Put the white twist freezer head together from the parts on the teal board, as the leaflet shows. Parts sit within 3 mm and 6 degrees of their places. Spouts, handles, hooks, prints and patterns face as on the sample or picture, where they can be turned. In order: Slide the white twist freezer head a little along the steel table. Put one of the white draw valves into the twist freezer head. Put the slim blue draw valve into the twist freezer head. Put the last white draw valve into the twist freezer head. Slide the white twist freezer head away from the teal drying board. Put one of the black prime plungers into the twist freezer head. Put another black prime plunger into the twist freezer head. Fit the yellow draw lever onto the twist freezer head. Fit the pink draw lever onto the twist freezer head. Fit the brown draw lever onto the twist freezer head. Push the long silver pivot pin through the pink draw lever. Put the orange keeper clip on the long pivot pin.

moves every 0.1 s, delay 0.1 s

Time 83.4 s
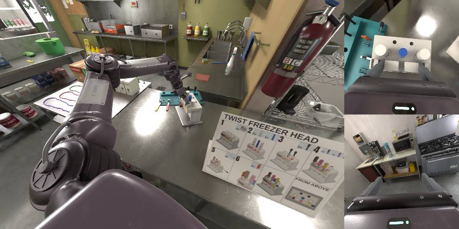C544 R637539134595526483477524406110e571483204 L524616405544589511524500403088e443539340 E540544

L505499478
L507499475
L508499473
L508499473
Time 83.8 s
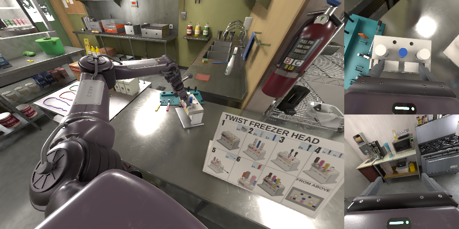C544 R637539133595526483477524406110e571483204 L525616400544589512526500404088e440540339 E540544

L507499474
L505499475500503500500
L503499474500501500500
L500499473500500500500
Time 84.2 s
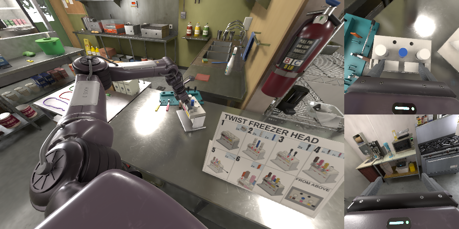C544 R637540133595526483477524406110e571483204 L526616392544589512527500404088e436540338 E540544

L497499472500498500500e490499496
L493499471500496500500
L490499470500494500500
L488499470500493501500
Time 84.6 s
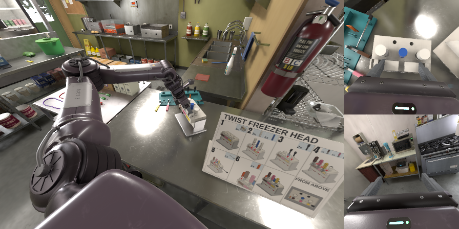C544 R637540133595526483477524406110e570482204 L524616383543589516535500406088e430541336 E540544

L487499470500493501500
L486499470500493501500
L486499470500493501500
L486499470500493501500
